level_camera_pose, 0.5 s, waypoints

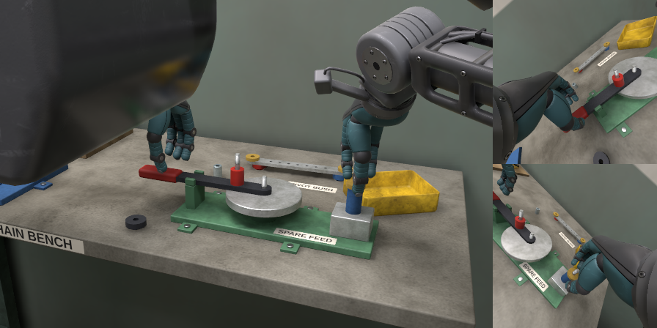R 155 285 656, 0 100 0, 4 0 100, 38, tips 15 21 124, 21 73 125, 4 74 125, -12 74 121. L -113 297 756, 5 100 1, -47 3 -88, 39, tips 15 -19 124, 21 -74 125, 4 -74 125, -13 -75 121. Base. Camera 383, 0 38 93, 100 -1 0
R539571414500600500504500600038t500500500i500500500m500500500r500500500 L472574439505600501453503412039t500500500i500500500m500500500r500500500 B500500500

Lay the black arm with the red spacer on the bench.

R551562415500600500504500600038i500501500m500501500 L472580439505600500453503412030t500496500i500504500m500506500r500506500
